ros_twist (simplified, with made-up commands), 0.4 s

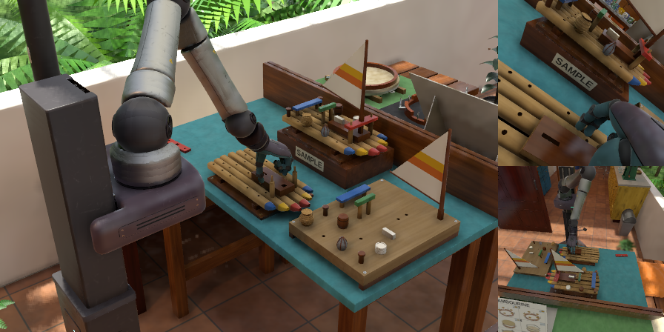R 511 156 79, 1 2 -100, 100 -1 1, 62, tips 15 8 124, 24 85 126, 6 85 125, -10 41 65, -21 39 59. Base. Camera -421 -1022 986, 51 70 -50, 80 -60 -3

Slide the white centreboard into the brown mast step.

twist: {linear: {x: 0.000, y: 0.001, z: 0.019}, angular: {x: 0.00, y: 0.00, z: 0.00}}
gripper: {position: 0.062}
thumb: {thumb_x: 0.000, thumb_y: 0.000, thumb_z: 0.000}
index: {index_x: 0.000, index_y: 0.000, index_z: 0.000}
middle: {middle_x: 0.000, middle_y: 0.000, middle_z: 0.000}
ring: {ring_x: 0.000, ring_y: -0.003, ring_z: 0.002}
little: {little_x: 0.000, little_y: 0.000, little_z: 0.000}
cmd_vel: {linear: {x: 0.000, y: 0.000}, angular: {z: 0.000}}
